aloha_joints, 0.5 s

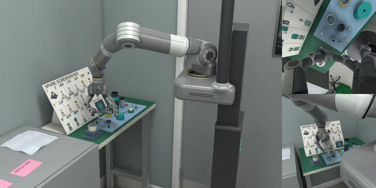R joints -45 70 -59 103 56 67 94, 603 16 104, 1 0 -100, -94 -34 -1, 23, tips 0 -25 158, 30 97 175, 0 21 160, -30 96 176. Torso joints 852. Base. Camera -199 1776 899, 29 -90 -34, -95 -30 0
[-0.785, 1.223, -1.035, 1.791, 0.984, 1.163, 1.642, 0.15, 0.000, -0.025, 0.158, 0.030, 0.097, 0.175, 0.000, 0.021, 0.160, -0.030, 0.096, 0.176, 0.852, 0.000, 0.000, 0.000]

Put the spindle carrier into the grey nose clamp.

[-0.895, 1.232, -1.046, 1.729, 0.935, 1.204, 1.795, 0.06, 0.000, -0.021, 0.156, 0.030, 0.096, 0.176, 0.000, 0.015, 0.157, -0.030, 0.094, 0.177, 0.852, 0.000, 0.000, 0.000]
